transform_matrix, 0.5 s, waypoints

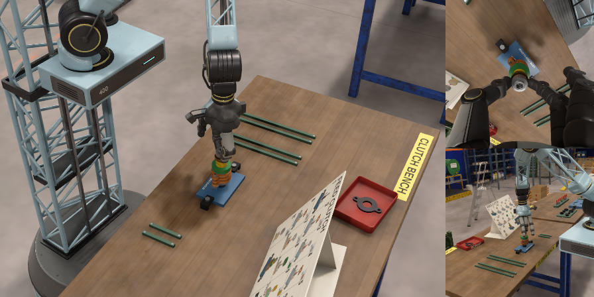R 560 0 147, -1 0 -100, -81 59 1, 28, tips 0 -27 176, 30 95 176, 0 24 178, -30 94 177. Base. Camera 1298 -1072 1256, -43 63 -65, 82 58 1
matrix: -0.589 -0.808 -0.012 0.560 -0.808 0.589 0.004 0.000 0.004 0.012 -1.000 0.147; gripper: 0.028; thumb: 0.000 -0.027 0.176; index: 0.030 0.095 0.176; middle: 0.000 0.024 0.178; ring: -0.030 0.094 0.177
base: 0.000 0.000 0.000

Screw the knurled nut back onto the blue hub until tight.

matrix: -0.326 -0.945 -0.013 0.560 -0.945 0.326 -0.001 -0.001 0.005 0.012 -1.000 0.148; gripper: 0.033; thumb: 0.000 -0.030 0.176; index: 0.030 0.095 0.177; middle: 0.000 0.027 0.178
